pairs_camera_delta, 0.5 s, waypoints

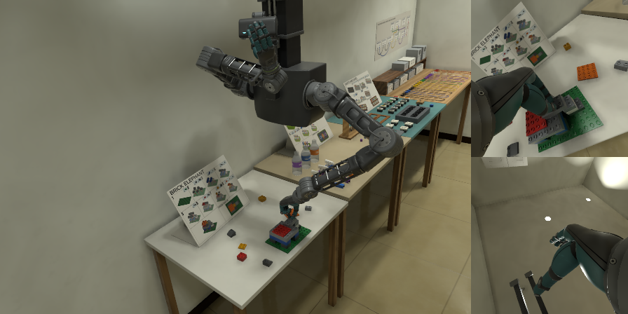R 53 -427 1207, -47 -86 -21, 7 19 -98, 96, tips 15 -12 123, 21 106 124, 4 106 125, -13 107 122. L 254 272 1643, 11 89 44, 75 22 -63, 0, tips 15 -37 125, 16 -56 125, 6 -44 75, -10 -40 66. Base. Camera 1862, -11 -89 -44

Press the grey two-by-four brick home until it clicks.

R: position x=+0 y=+0 z=+0 thumb thumb_x=+0 thumb_y=+0 thumb_z=+0 | L: position x=+3 y=+19 z=+8 rotation rx=-0.2 ry=+0.1 rz=+0.0 thumb thumb_x=+0 thumb_y=+0 thumb_z=+0 index index_x=+0 index_y=-1 index_z=+0 middle middle_x=+0 middle_y=+0 middle_z=+0 ring ring_x=+0 ring_y=+0 ring_z=+0 | base forward=+0 left=+0 turn_left=+0.0
